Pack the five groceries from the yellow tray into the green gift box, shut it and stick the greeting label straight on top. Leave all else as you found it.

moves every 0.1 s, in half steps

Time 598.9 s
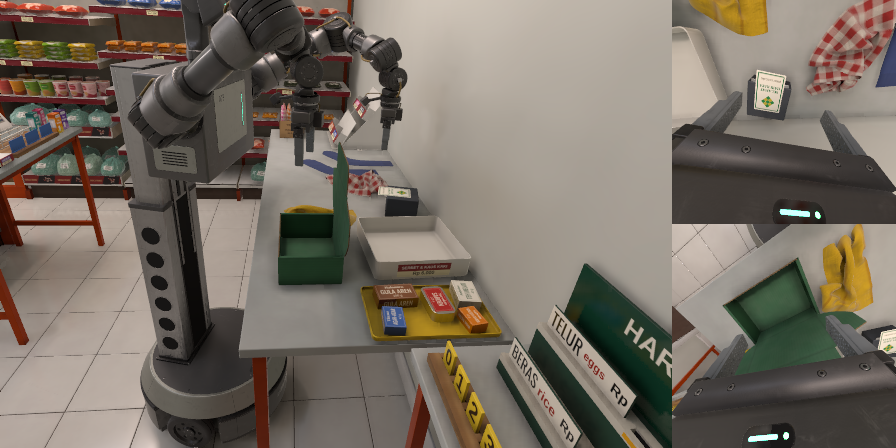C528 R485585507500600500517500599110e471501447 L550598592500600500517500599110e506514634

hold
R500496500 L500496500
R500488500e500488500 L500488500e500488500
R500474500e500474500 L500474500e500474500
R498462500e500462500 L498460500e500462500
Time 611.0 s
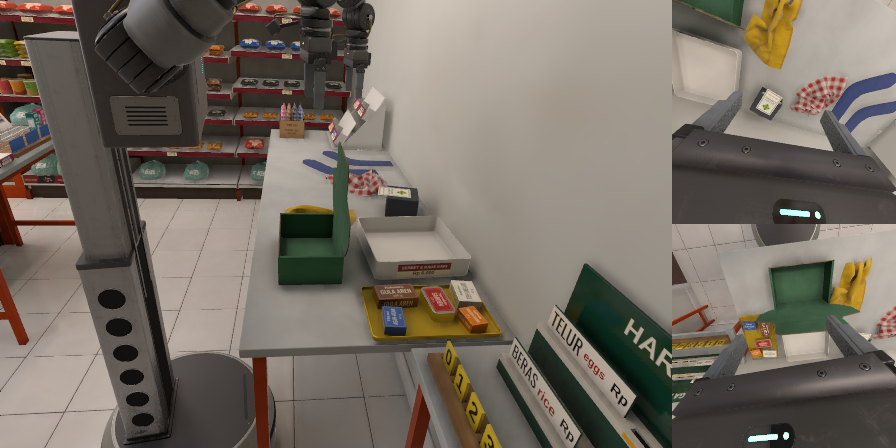C528 R491543478500600500477500597110e501458417 L517556581500600500477500597110e461472602

R501500496 B500500513
L501500496 B500500507
hold
hold
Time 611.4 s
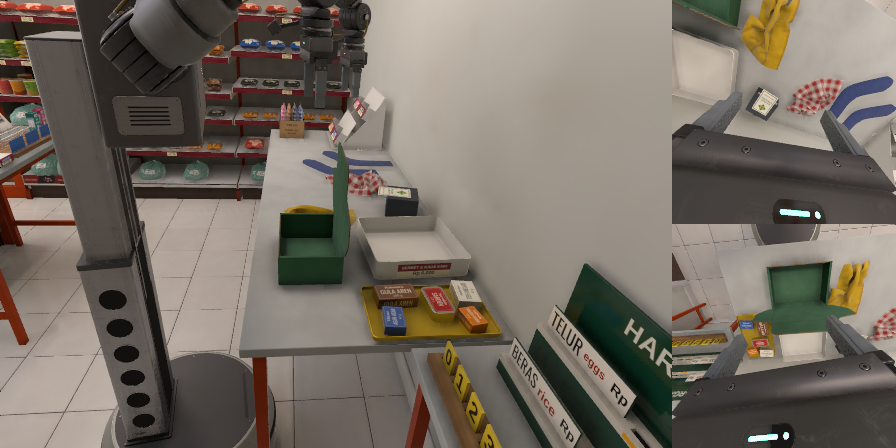C528 R491543479500600500475500597110e503458420 L515556583500600500475500597110e458472604

hold
hold
R498500500
hold
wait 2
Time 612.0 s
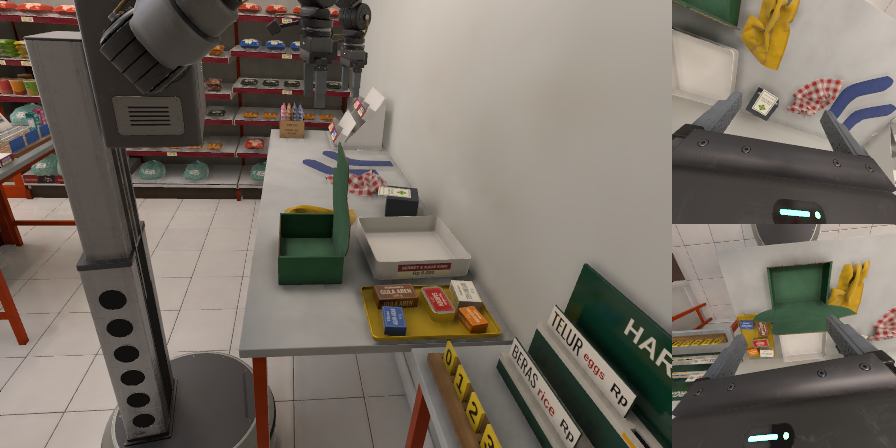C528 R491543479500600500475500597110e503458419 L515556583500600500475500597110e458472604

R515518493500522502472 L493518491490518498460
R535538486500544502500 L489540484478536496460
R554560479499566504500 L481564479467554490460
R565572477497578504500 L480576474460566485460
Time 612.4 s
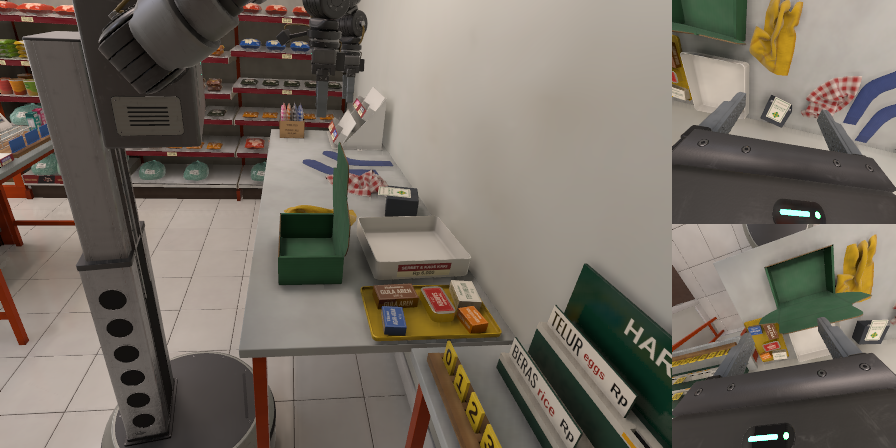C528 R497550477498600500501500600082e507464417 L513563580502599488496512599093e456478610

R570580473497586504500e528548480 L477582470457570478460
R570580471497586504500e519538481 L477580466456570474460
R571578467495586503500 L476578461457568468465
R566578469495586503500 L479574458458566462500e473578542
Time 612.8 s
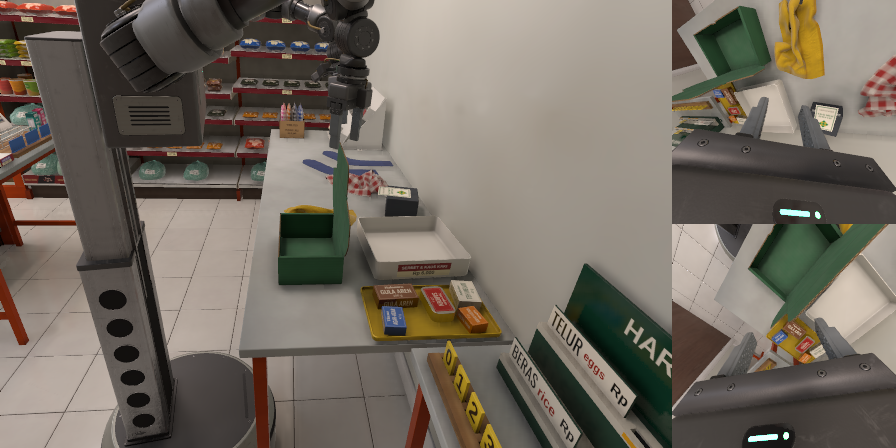C528 R511566471495600499557504582082e513474414 L509579574504591458545536581036e449493623

R568578469496586501500 L481574454459564456500e478580533
R568578471494586501500 L486574453459560452500e483584526
R564576472493586503500 L489572447458556448500e491588519
R559576474493586503500 L489568443459550444500
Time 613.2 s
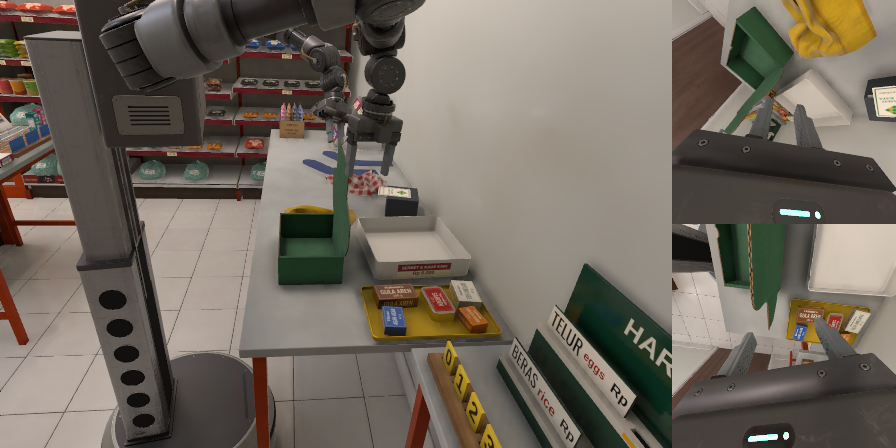C528 R524582465492600499593508535082e518488411 L506593564507573432584533543030e446510628

R557574475491586503500 L492556442463544445500
R557578473489586502500 L495546444468536448500
R555582473489584502500 L500532451475526459500
R555586473489584502500 L501522460481516470500
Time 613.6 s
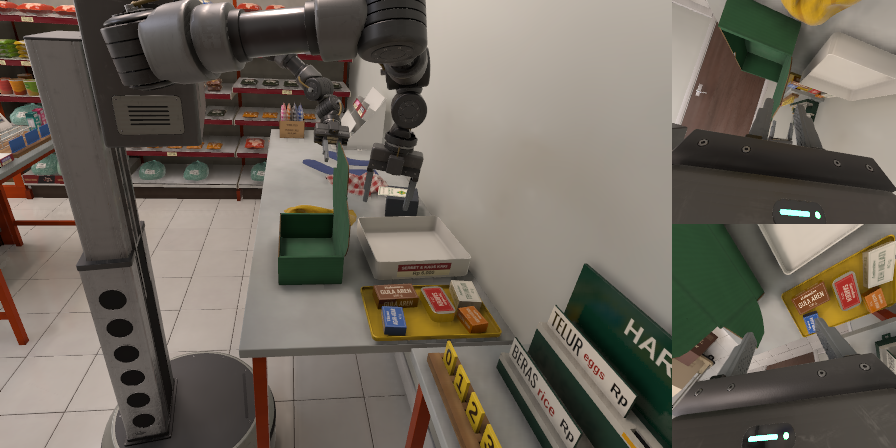C528 R536597460488599498596511476082e521502411 L505603553508553416599507514030e447525627

R555590475490586500500 L500512476491508484500
R553592477490586500500 L500504490497504493500
R549594476488584500500
R547594476487584502500
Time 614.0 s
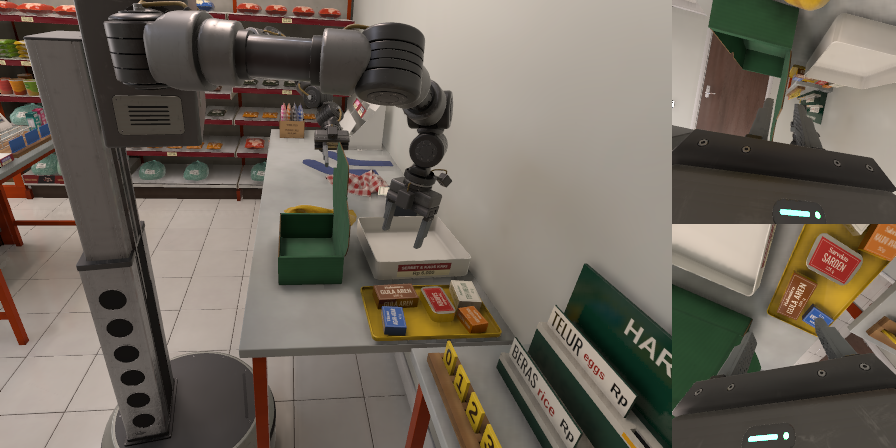C528 R547616455485599498565508425082e522518415 L505604550509549413600500510030e448528626

R542588481487578502500
R533578483490570500500
R522564490490552498500
R509548493494538499500
